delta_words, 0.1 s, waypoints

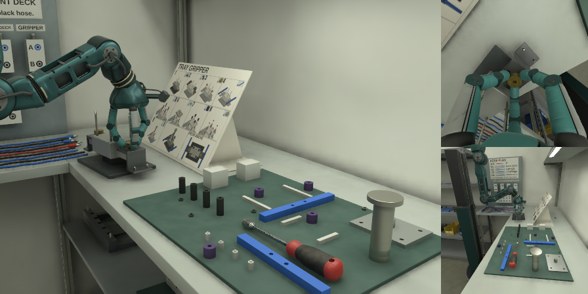R -231 273 1080, 0 100 1, -58 1 -81, 23, tips 0 -19 151, 17 10 152, -18 11 153. Base. Camera 361, 0 26 97, 100 0 0

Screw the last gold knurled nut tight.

R down 1 ccw 30 open 7t500497499i503502499m498501499 B500500500
